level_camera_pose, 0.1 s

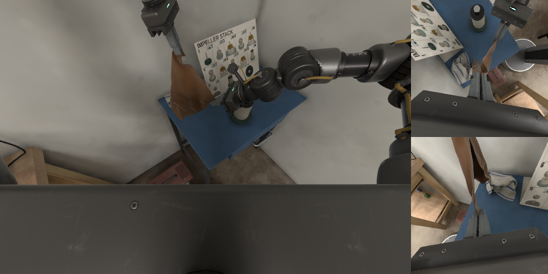R 35 423 384, -68 67 30, 42 1 91, 2. L -87 253 445, 24 97 6, -21 11 -97, 3. Base. Head 0 62. Camera 1440, 0 88 47, 100 0 0
R509606346432567530542501591002 L478563361524597506479511403003 B500500500 E500500

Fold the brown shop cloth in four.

R515602343443576531548501588003 L480565364527596511493513401003
